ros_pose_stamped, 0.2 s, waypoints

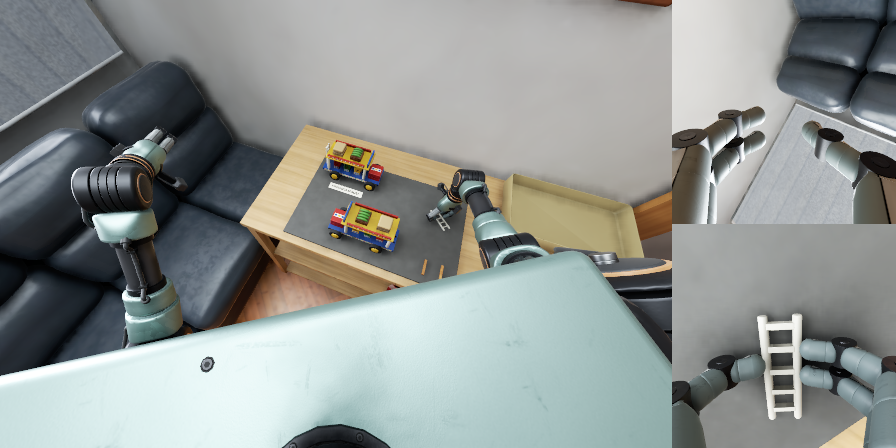R 463 -510 769, 0 0 -100, 17 -99 0, 25, tips 0 -23 129, 12 20 130, -12 19 130. L 592 312 1183, 89 17 -43, -37 82 -44, 31, tips 0 24 145, 12 -24 147, -12 -23 146. Base. Camera 115 -14 1563, 45 -9 -89, -21 -98 0
right_pose: {position: {x: 0.4625, y: -0.5098, z: 0.7690}, orientation: {x: 0.996, y: 0.084, z: 0.000, w: 0.002}}
right_gripper: {position: 0.0251}
right_thumb: {thumb_x: 0.0000, thumb_y: -0.0227, thumb_z: 0.1289}
right_index: {index_x: 0.0115, index_y: 0.0196, index_z: 0.1303}
right_middle: {middle_x: -0.0115, middle_y: 0.0194, middle_z: 0.1303}
left_pose: {position: {x: 0.5921, y: 0.3118, z: 1.1828}, orientation: {x: -0.289, y: 0.794, z: -0.086, w: 0.528}}
left_gripper: {position: 0.0305}
left_thumb: {thumb_x: 0.0000, thumb_y: 0.0241, thumb_z: 0.1455}
left_index: {index_x: 0.0115, index_y: -0.0238, index_z: 0.1469}
left_middle: {middle_x: -0.0115, middle_y: -0.0233, middle_z: 0.1464}
base: {forward: 0.0000, left: 0.0000, turn_left: 0.000}

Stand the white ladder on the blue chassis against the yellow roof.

right_pose: {position: {x: 0.4623, y: -0.5090, z: 0.7817}, orientation: {x: 0.996, y: 0.086, z: 0.000, w: -0.001}}
right_gripper: {position: 0.0102}
right_thumb: {thumb_x: 0.0000, thumb_y: -0.0199, thumb_z: 0.1283}
right_index: {index_x: 0.0115, index_y: 0.0173, index_z: 0.1300}
right_middle: {middle_x: -0.0115, middle_y: 0.0169, middle_z: 0.1301}
left_pose: {position: {x: 0.5916, y: 0.3123, z: 1.1829}, orientation: {x: -0.289, y: 0.795, z: -0.090, w: 0.525}}
left_gripper: {position: 0.0303}
left_thumb: {thumb_x: 0.0000, thumb_y: 0.0245, thumb_z: 0.1457}
left_index: {index_x: 0.0115, index_y: -0.0240, index_z: 0.1477}
left_middle: {middle_x: -0.0115, middle_y: -0.0230, middle_z: 0.1463}
